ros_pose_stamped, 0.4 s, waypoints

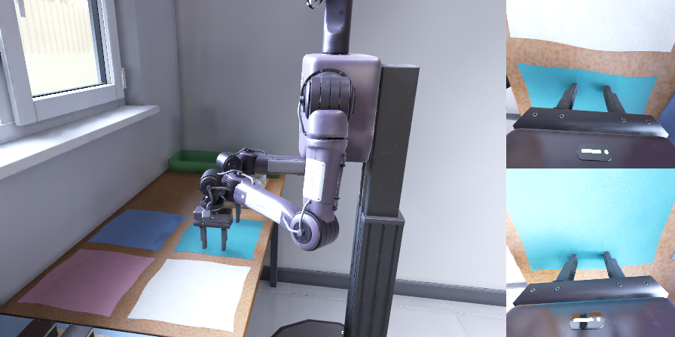R 375 -96 14, 0 1 -100, 100 -1 0, 50. L 382 92 15, 0 0 -100, 100 -1 0, 51. Base. Camera 114 1046 606, 14 -93 -33, -99 -15 1
right_pose: {position: {x: 0.3754, y: -0.0965, z: 0.0139}, orientation: {x: -0.711, y: -0.704, z: -0.002, w: 0.002}}
right_gripper: {position: 0.0503}
left_pose: {position: {x: 0.3820, y: 0.0925, z: 0.0145}, orientation: {x: -0.711, y: -0.703, z: 0.000, w: 0.002}}
left_gripper: {position: 0.0505}
base: {forward: 0.0000, left: 0.0000, turn_left: 0.000}

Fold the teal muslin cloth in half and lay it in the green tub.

right_pose: {position: {x: 0.3752, y: -0.0966, z: 0.0108}, orientation: {x: -0.711, y: -0.703, z: -0.002, w: 0.002}}
left_pose: {position: {x: 0.3819, y: 0.0928, z: 0.0118}, orientation: {x: -0.712, y: -0.702, z: -0.001, w: 0.001}}
base: {forward: 0.0000, left: -0.0001, turn_left: 0.000}
